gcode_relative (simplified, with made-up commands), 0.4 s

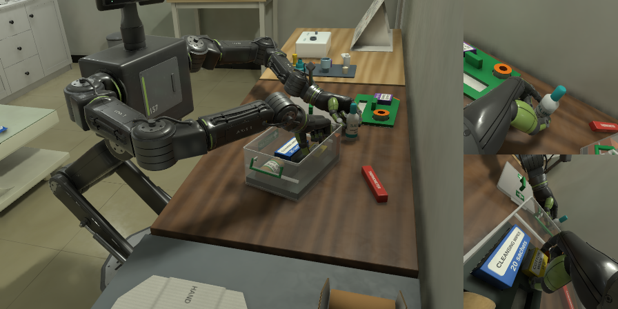R 543 81 825, 22 19 -96, 5 98 21, 34, tips 14 13 124, 15 80 125, 6 45 62, -10 43 56, -22 42 51. L 575 267 827, 63 -63 -45, -71 -70 0, 16, tips 15 -25 124, 15 -68 125, 7 -44 67, -10 -41 59, -21 -40 54. Base. Camera 928 -879 1396, -49 72 -49, 84 53 -6

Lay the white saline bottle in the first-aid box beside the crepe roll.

T1 G91 G1 X0.0 Y0.5 Z2.8 A0.0 B0.0 C0.0 S41.3
T1 M100 (thumb) -0.9 -12.8 0.2
T1 M100 (index) -1.0 12.3 0.2
T2 G91 G1 X0.1 Y0.6 Z2.4 A0.0 B0.0 C0.0 S2.0
T2 M100 (middle) 0.0 0.0 -3.3
T2 M100 (ring) 0.1 -0.1 -1.4
T2 M100 (little) -0.6 -1.2 -2.2
